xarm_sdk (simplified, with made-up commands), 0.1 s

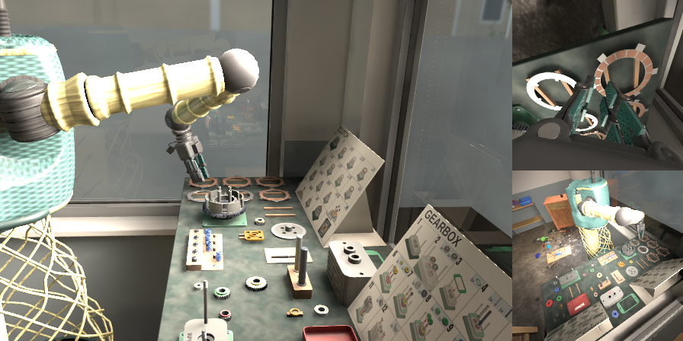R 630 -2 53, 29 -16 -94, 84 52 17, 21. Base. Camera -70 -1436 640, 52 79 -33, 84 -55 3
arm.set_servo_cartesian([630.3, -2.4, 53.1, 170.0, 16.5, 118.9])
arm.set_gripper_position(159)
base.move(0.0, 0.0, 0.0)

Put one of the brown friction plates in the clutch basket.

arm.set_servo_cartesian([628.9, -2.5, 45.4, 170.0, 16.5, 119.4])
